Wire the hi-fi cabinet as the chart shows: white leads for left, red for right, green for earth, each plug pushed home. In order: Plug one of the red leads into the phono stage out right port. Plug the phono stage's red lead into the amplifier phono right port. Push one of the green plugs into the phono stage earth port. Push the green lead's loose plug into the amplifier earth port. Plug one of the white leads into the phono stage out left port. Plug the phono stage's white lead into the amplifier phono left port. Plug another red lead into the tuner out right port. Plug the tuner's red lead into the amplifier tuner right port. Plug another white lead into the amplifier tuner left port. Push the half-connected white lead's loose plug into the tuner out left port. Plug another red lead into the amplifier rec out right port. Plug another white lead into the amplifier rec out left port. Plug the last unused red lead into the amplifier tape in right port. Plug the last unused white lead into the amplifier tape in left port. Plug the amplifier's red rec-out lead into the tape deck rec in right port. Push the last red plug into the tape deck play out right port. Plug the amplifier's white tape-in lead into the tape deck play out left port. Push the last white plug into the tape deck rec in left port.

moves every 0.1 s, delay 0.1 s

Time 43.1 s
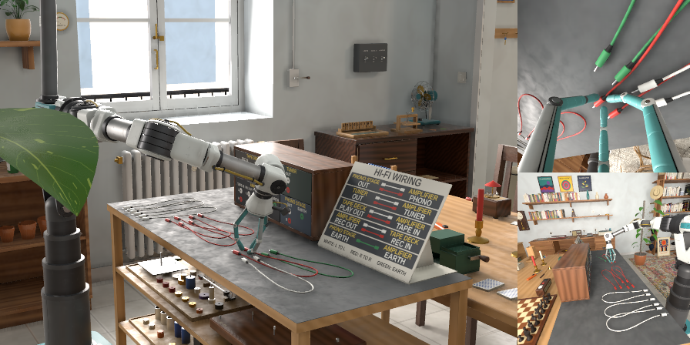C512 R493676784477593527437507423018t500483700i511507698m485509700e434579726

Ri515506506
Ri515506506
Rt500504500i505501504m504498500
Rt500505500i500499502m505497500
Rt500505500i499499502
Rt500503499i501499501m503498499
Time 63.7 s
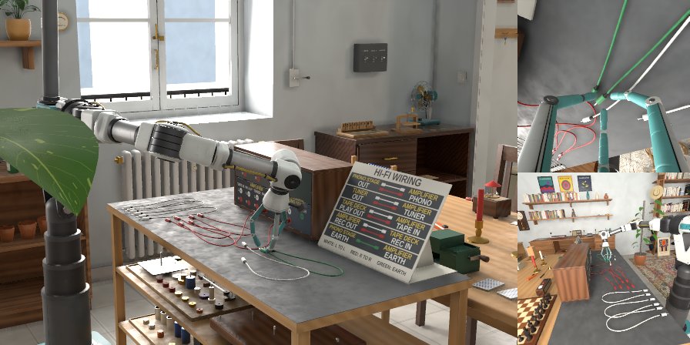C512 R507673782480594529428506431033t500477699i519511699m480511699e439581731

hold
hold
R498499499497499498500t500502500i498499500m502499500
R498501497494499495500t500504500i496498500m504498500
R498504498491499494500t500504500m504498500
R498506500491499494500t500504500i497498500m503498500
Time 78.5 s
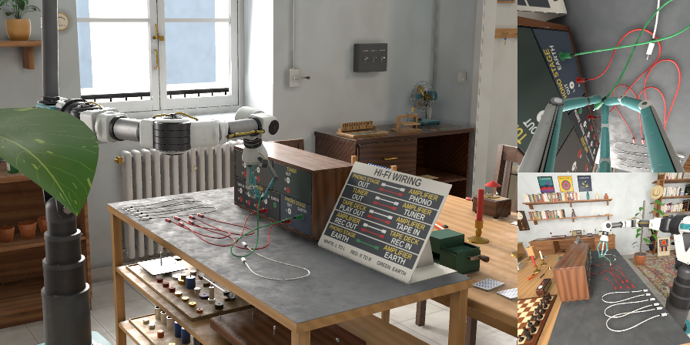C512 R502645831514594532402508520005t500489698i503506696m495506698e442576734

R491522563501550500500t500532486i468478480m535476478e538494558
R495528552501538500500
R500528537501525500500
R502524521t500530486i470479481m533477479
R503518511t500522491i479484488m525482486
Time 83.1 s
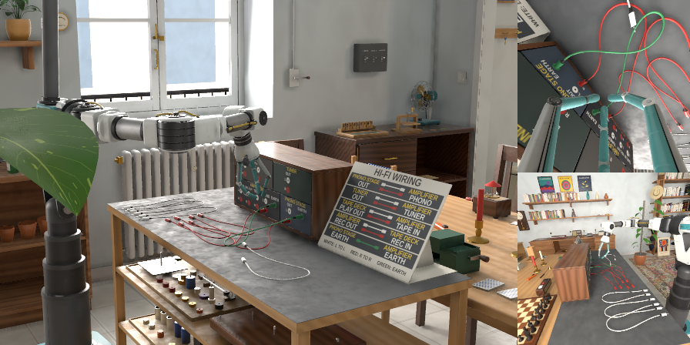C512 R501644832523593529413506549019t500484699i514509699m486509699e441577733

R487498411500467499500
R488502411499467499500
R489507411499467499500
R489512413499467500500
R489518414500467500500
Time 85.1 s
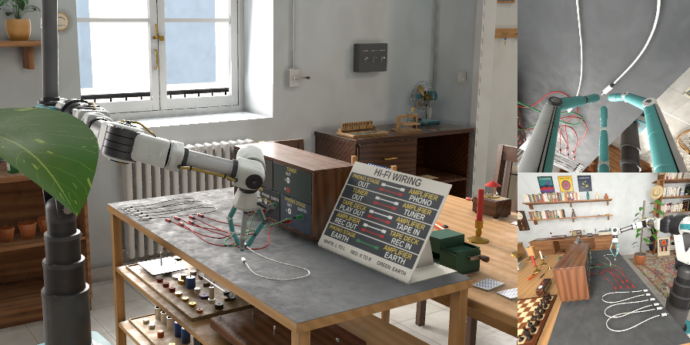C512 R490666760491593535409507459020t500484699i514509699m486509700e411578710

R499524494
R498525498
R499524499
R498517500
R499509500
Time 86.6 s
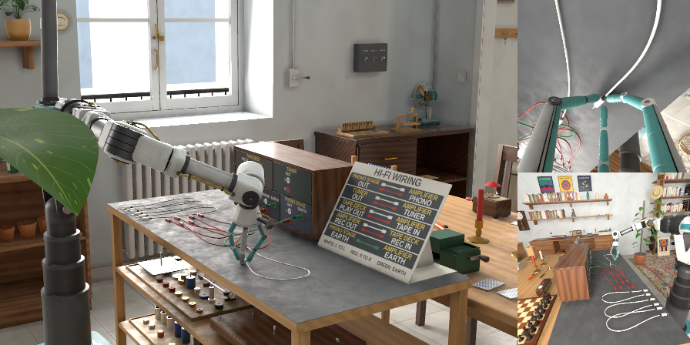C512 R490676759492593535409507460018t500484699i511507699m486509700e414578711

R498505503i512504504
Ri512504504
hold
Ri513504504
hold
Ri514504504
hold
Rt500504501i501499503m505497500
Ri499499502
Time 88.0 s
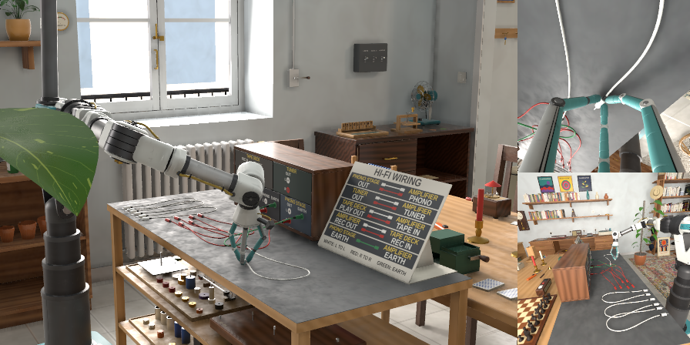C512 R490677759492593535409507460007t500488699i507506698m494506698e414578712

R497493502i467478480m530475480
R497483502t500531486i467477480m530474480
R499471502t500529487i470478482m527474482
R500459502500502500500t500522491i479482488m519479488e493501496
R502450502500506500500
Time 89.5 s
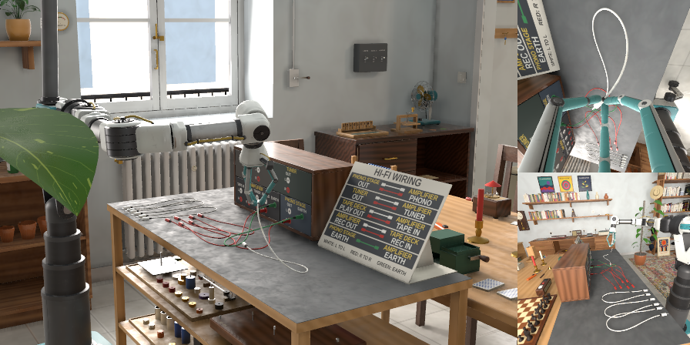C512 R501633769506593535400507497004t500488698i504505697m495505698e414576711

R517477551500527500500
R515485556500527500500
R512493559500526500500i482482489m516477489
R510501560501525499500
R507508560501524499500
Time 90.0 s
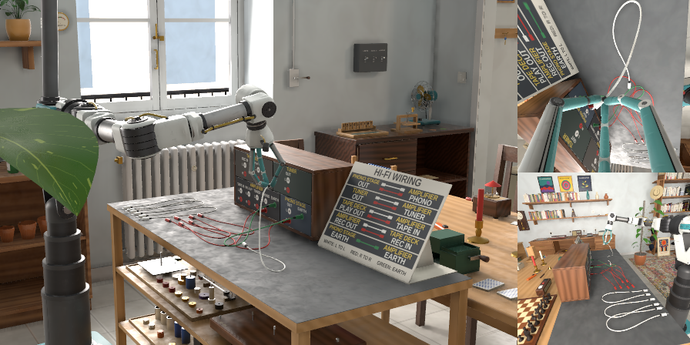C512 R510624791519594530407507536004t500488698i504505697m495505698e426576719

R505514559501522499500t500526490i483482489m516477489
R503519558500521500500
R501524556500519500500
R500528554500518500500t500527489i485482490
R499533550500517499500
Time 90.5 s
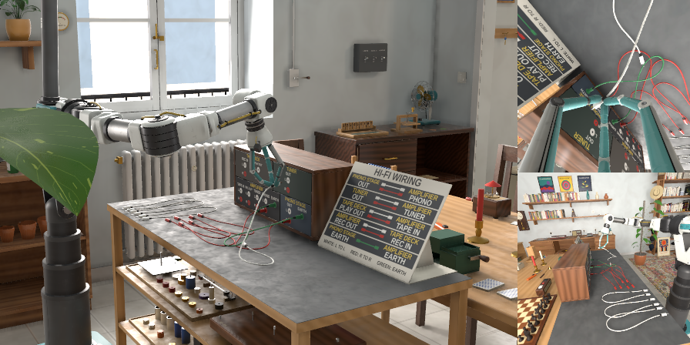C512 R513630811526593524420507559004t500488699i503504696m495504698e436577727

R498537547501515499500
R498542543501513499500
R499545537500510500500m515477489
R500546529500506500500
R501542521t500528488i486481490e512508517
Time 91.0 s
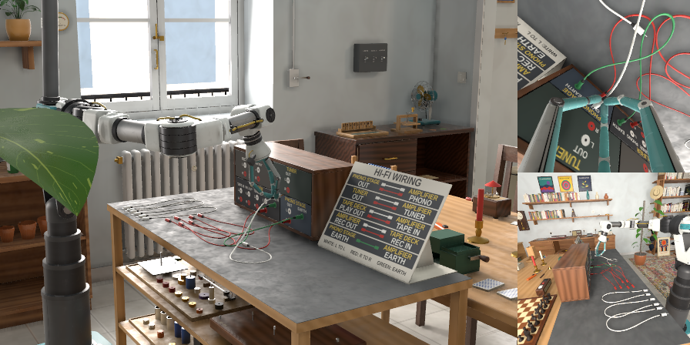C512 R513645828531593518433507574004t500488698i503504696m495504698e445580738

R501534513
R501521507
R502511505
R502504503
Ri487481490m514476489
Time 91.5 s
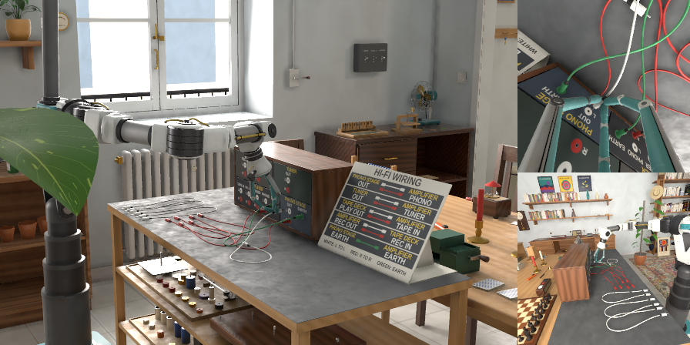C512 R514659834531593518435507576004t500488698i503504696m494504698e449582744

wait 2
Rt500527489
hold
Ri488480491
R501498501498499503500
R505498504493497510500
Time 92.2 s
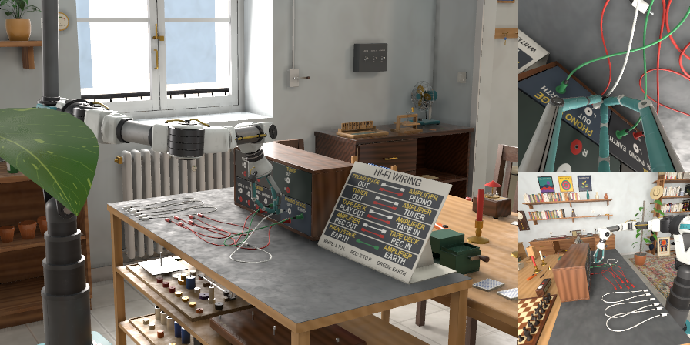C512 R515659835531593518435507576004t500488698i503504696m494504698e449582744

R508497506491496513500
R508497507492496511500
R507497506i489479490m513477489
R507497505
R508498506501500498500
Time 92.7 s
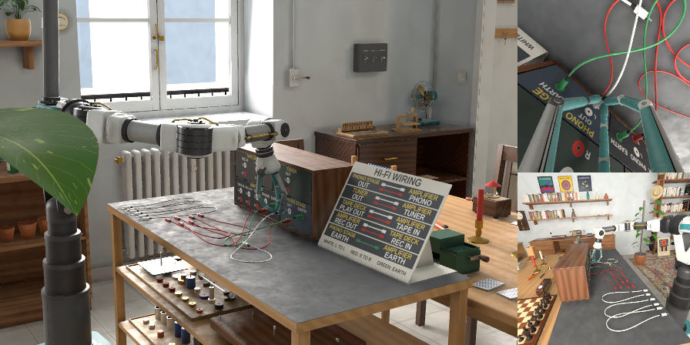C512 R517659836519598511431505572004t500488699i503504696m494504698e454583753

R509499506503500494500
R508499506505500491500
R509498506505500491500
R509498506504500492500t500529488i484477488m516475488
R507498505503500495500t500533486i480475486m520473485
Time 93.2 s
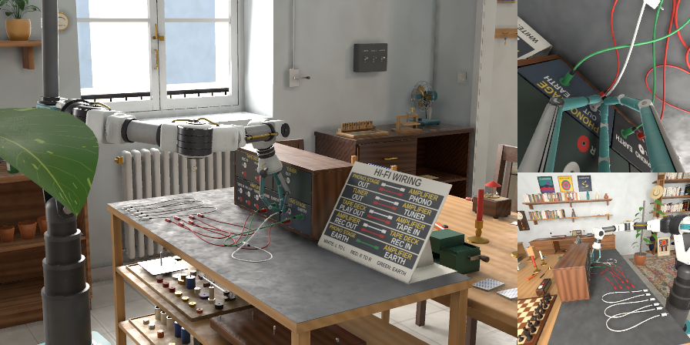C512 R521659838525596514431508572004t500488698i505504696m495504698e454583753

R506497505t500534484i476473482m523471482
Rt500533485m522471482
Rm521470482
hold
Ri466480480m534478477
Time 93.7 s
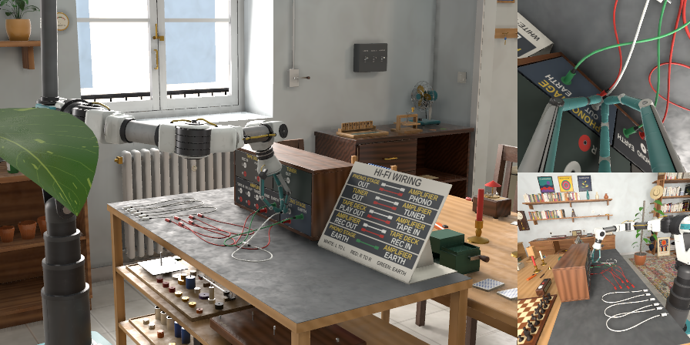C512 R521659838527595515432508573004t500488698i505504696m496505698e454583752

R503498503t500519493i481488490m520487489
R499498501t500501499i498498499m502498499
R493498498t500498500i501499500m498499500
R491497497t500497500i501499500m498500500
R490493494501501498500t500498500i502500500m498500500
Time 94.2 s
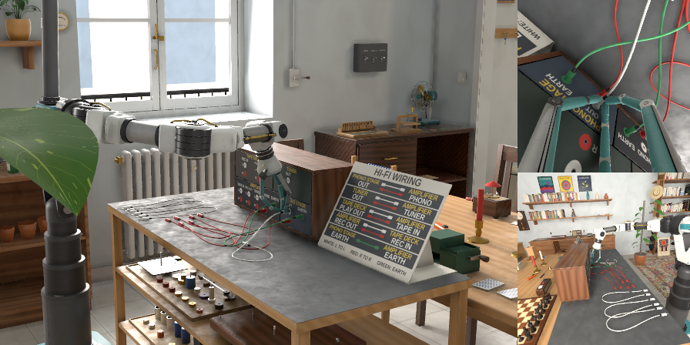C512 R521659838529594516432508573007t500486698i506506697m495506698e453583751

R490487492504502495500i502500500
R492483493505503493500i503501500m496502500
R495484496504502494500t500500501i504501501m494502501
R499488500t500499501i505502502m494502501
R502494502t500499501m495501501
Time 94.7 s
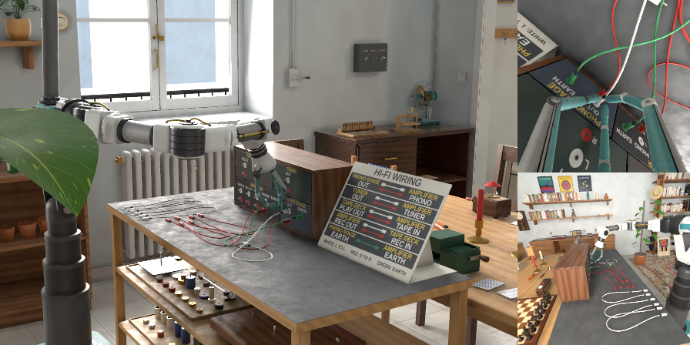C512 R519654836535592519434509575014t500485698i511507697m490508699e450582745

R502498503t500499501i503501502
R500499502i502501501
hold
hold
R500500502t500502500i498499500m501499500
R502503504501499499500t500505498i493496498m505496498
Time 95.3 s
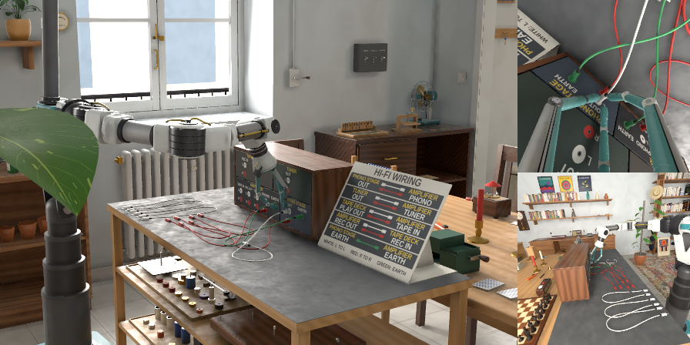C512 R520654837535591520434509575020t500484700i514508700m486508699e450582745

R502505504t500501500i499499500m501499500
R501506502
R500507501
R499509501
R498509501
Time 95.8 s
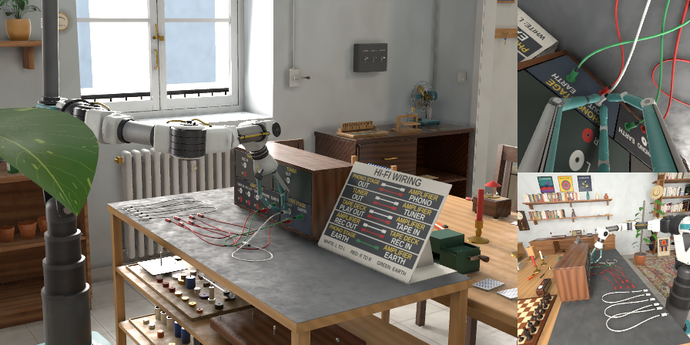C512 R521656838536591521434509574016t500485700i513507699m488507699e450583746

R498508500
R499505500
hold
hold
hold
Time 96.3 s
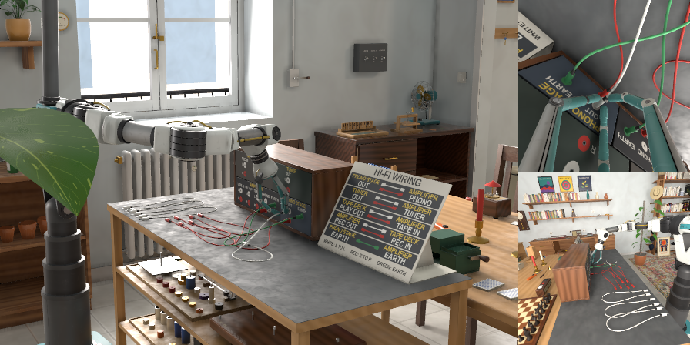C512 R521659838536591521434509574017t500485700i513508700m488507699e450584746

hold
Rt500503500m502499500
Rt500505500m504498500
Rt500501500i500499500m500501500
Rt500511495i484490493m513492494
Rt500524489i469481484m528483485
Rt500534484i459475476m539477477
Rt500532485i468477480m535477478
hold
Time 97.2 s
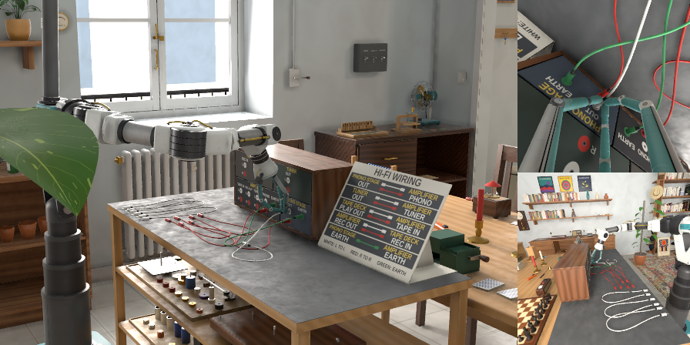C512 R521659838536591521434509574004t500491697i503507696m495507697e450584746

Rm534476479
hold
hold
R499498501498499501500
R500497501497499502500
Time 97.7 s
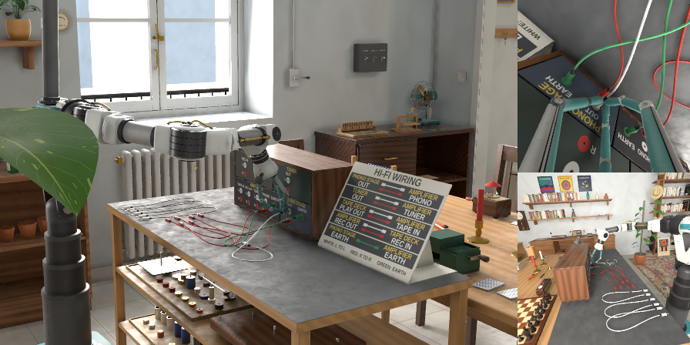C512 R521659838536591521433509574003t500492697i503507696m496507697e451584746

R500497502
R501497502
R504497503
R506498504500500500500
R507498505
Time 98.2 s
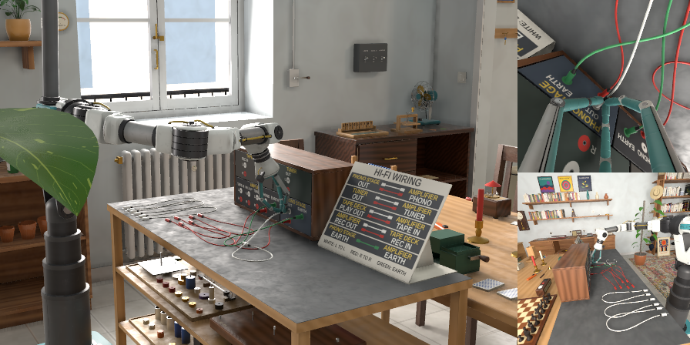C512 R522659838534592519433510573003t500492696i503507697m496507698e452584748

hold
hold
hold
hold
R501498502
R498499500t500527488m532475478
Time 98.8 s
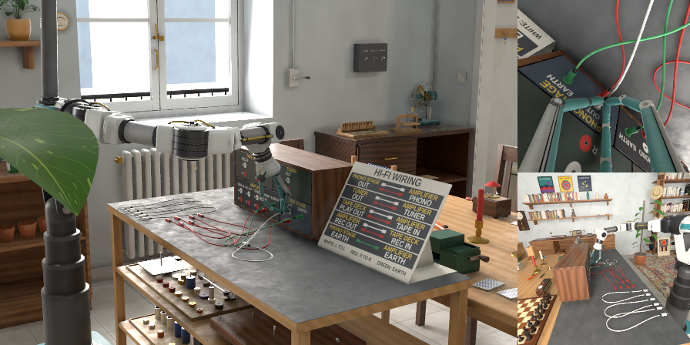C512 R522659838533593518433509573003t500493696i504507697m497508698e452584749

R496499498
R494499498
Rt500528488
hold
hold
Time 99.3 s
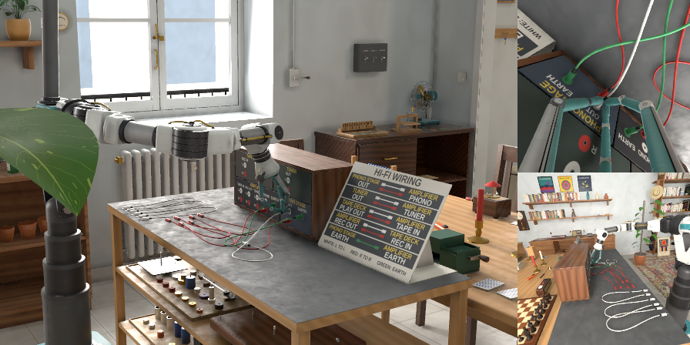C512 R522659838534592519433510573003t500492696i503507697m496507698e452584748

hold
Rt500514495i483488492m518487491
R497498499t500501500i500500501m501500500
R495493498t500499500i501500500m499501500
R492488496500499501500t500498500i502501500
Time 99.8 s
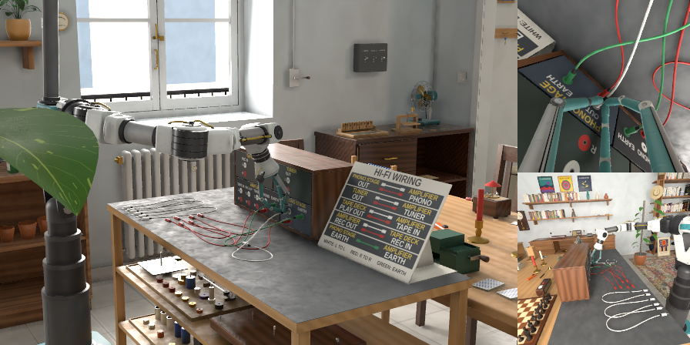C512 R521659838534592519433510573005t500492697i503507698m494507699e451584747

R488482492500495500500i502501499m500501499
R483477486500488500500t500496501i505501500m496502500
R476471473500476500500t500496502i506501502m494501501
R470465461500465501500t500496502i507500502m494500501
R466462449500455501500t500497502m496499501
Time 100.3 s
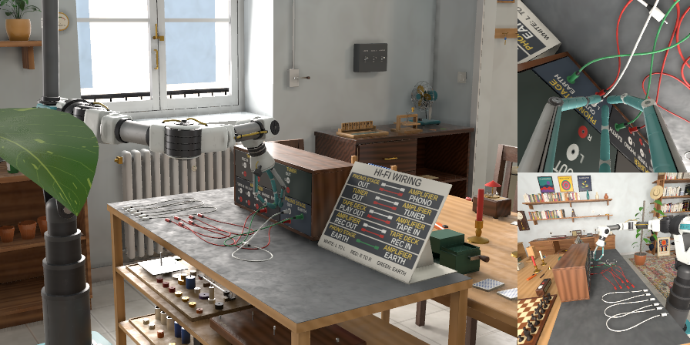C512 R514650831529592525419509558016t500486698i511509699m488509699e445581737

R464462442500448502500t500498501i503500501
R463465439500444502500
R464470440500443501500t500499500m499500500
R465478444500444501500
R468487450500447501500
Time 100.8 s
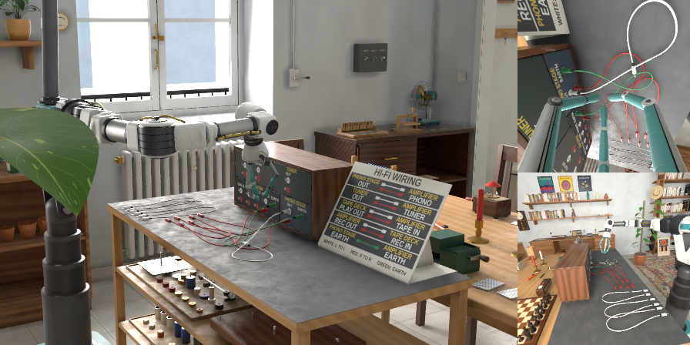C512 R501639810506593536400508497020t500484699i514509700m486508699e432578724

R474498462499457501500
R480507475499468501500
R486512487499481500500
R490513496
R494510500
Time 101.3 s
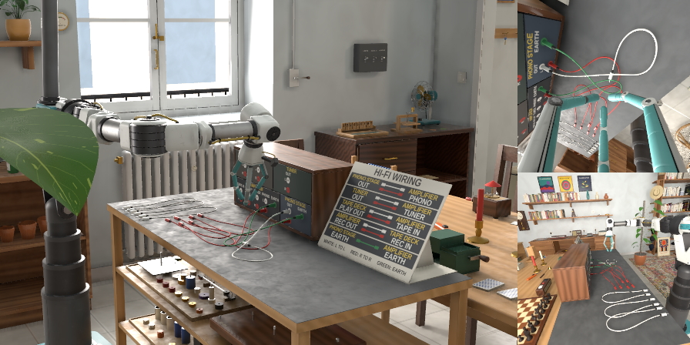C512 R491640798488593534413507451020t500484699i514509700m486508699e427576720

R495507502500499500500
hold
R498501502
hold
hold
hold
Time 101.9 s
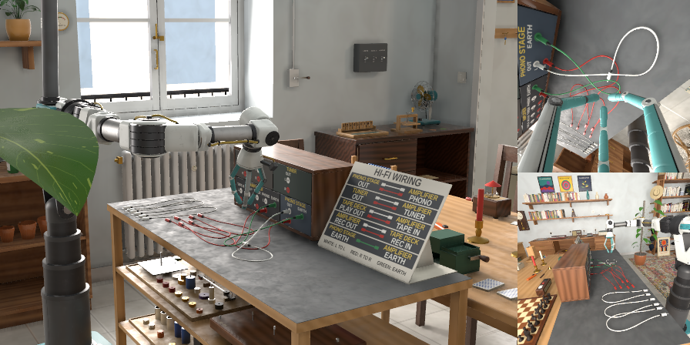C512 R490642798488593534414507450020t500484699i514509700m486508699e427576720

R501507501500494500500
R503518502500487500500
R506533504500478500500
R508543505500472500500
R506546506500472500500
R504542506500476500500
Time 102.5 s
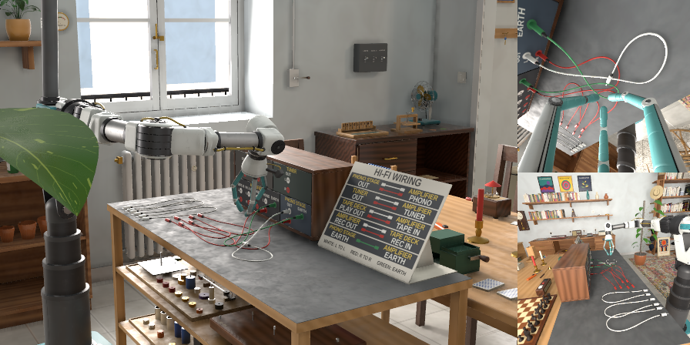C512 R492651799481593531425507434020t500484699i514509700m486508699e432579724

R500532505500485499500
R498522504500492499500
R497513502
R496507502
R497503502
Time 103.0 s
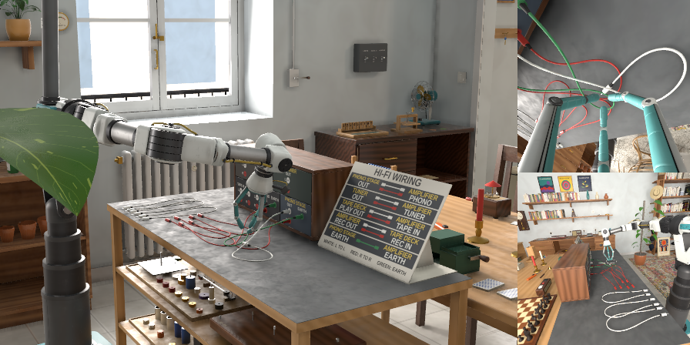C512 R492664800475593526441507420020t500484699i514509700m486508699e438583730

hold
hold
hold
R495504502500499500500
R492509503
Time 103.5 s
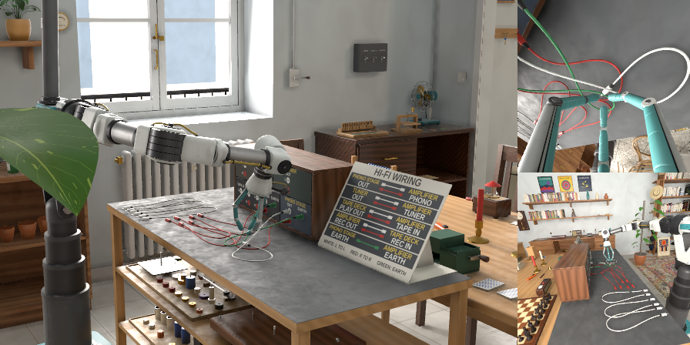C512 R492665801475593526441507420020t500484699i514509700m486508699e438583730

R491516503
R494520501
R498520499
R503518496
R505515496
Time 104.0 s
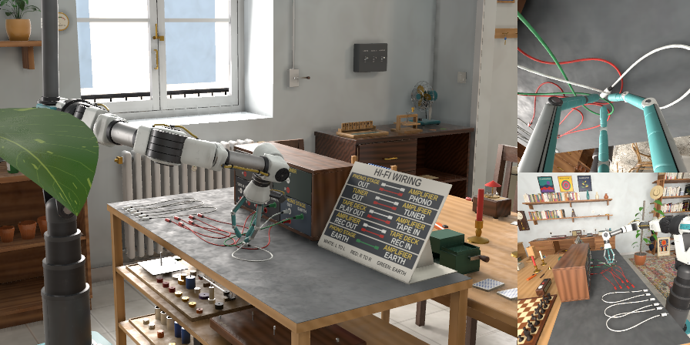C512 R490672801474593526442507419020t500484699i514508699m486508699e438584730

R506512496
R504511497i504500501
R502510498i504501501
Ri505501502
Ri507502503
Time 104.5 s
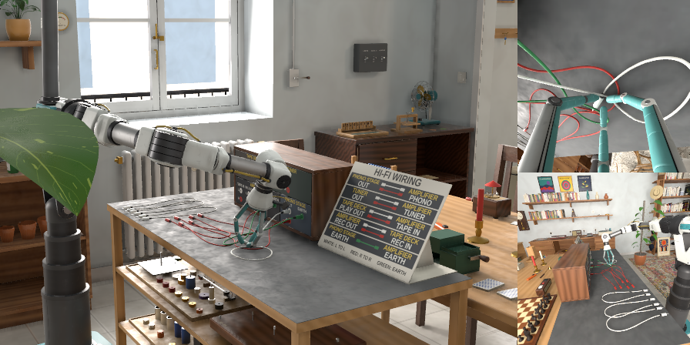C512 R492676800475593526442507419018t500483700i509507697m486508699e439585731

Ri509502503
Ri511502504
Ri512503504
Rt500502500i513503505
R498503500i514503505
R498497500i516503505
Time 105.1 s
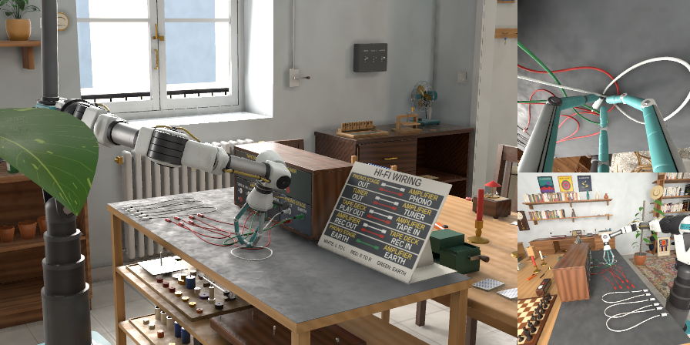C512 R492676800475593527442507419018t500482700i509507697m486508699e439585731

R498490500i517504505
R497480500i517504505
R496473501i515505504
R492471504t500499500i508504502
R488475507i498501500
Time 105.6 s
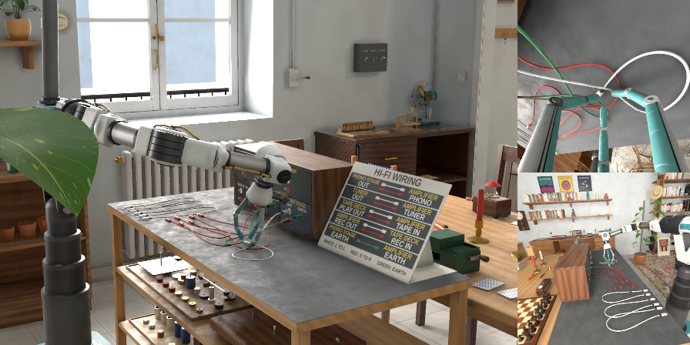C512 R492671800475593526442507419028t500484700i526511703m486508699e438584730

R486483511i490498498
R486491511i489497497
R490496508
Ri497499499
hold
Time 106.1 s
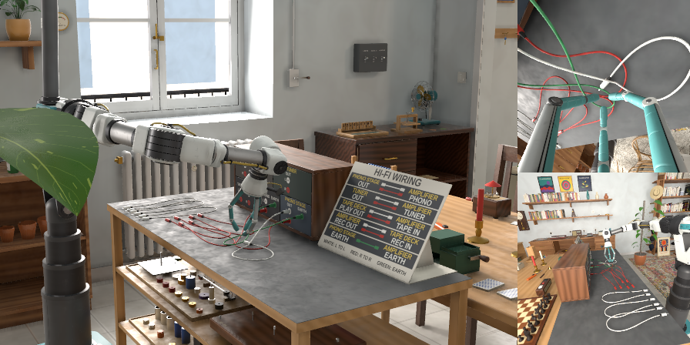C512 R488666803475593526442507419022t500483700i516508700m486508699e437583729

hold
hold
hold
R501507504500496500500t500498500i501501500m498501500
R504515507500493500500
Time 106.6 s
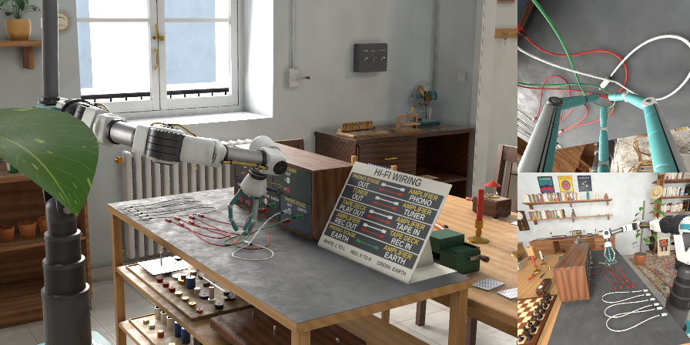C512 R488666804475593526442507419022t500483700i515509700m485508699e437583729

R505522507
R505522505
R505516499
R507509495
R512504490
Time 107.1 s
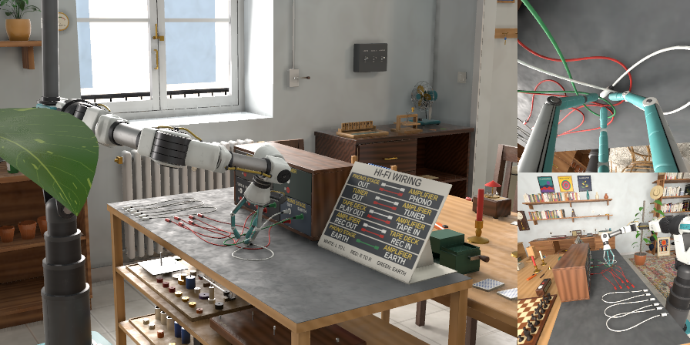C512 R490673805473593525447507416025t500481700i516509700m484509700e440586733

R514502488
R509501493
R502500500
R498502504
R497503504
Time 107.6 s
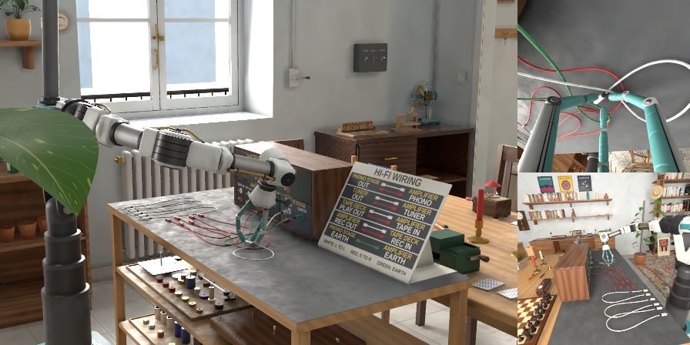C512 R494675802473593525447507416024t500481700i516509700m484509700e441587734

R498506502
R498507501
R498506501i502500500
hold
Ri505501502
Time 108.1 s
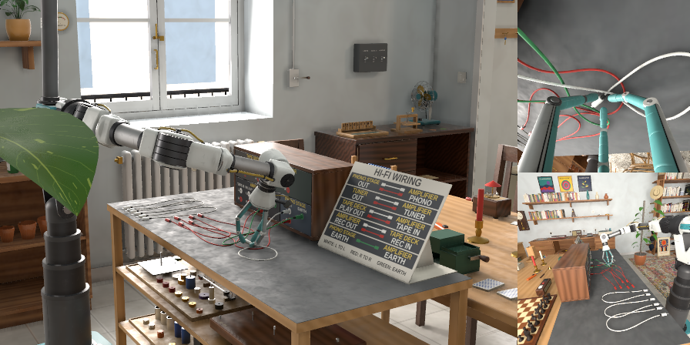C512 R494676802474593524447507416023t500481700i513509697m484509700e442587734

hold
Ri506502503
Ri507502504
Ri508502504
R498500502
R499497502i509502504
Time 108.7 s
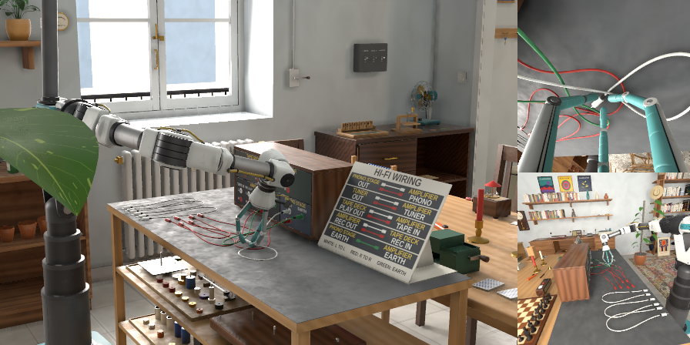C512 R494676802474593524447507416023t500481700i513509698m484509700e442587734

R503497499i509502504
R508497495i509501504
R512498490
R514498487i509501502
R510493489
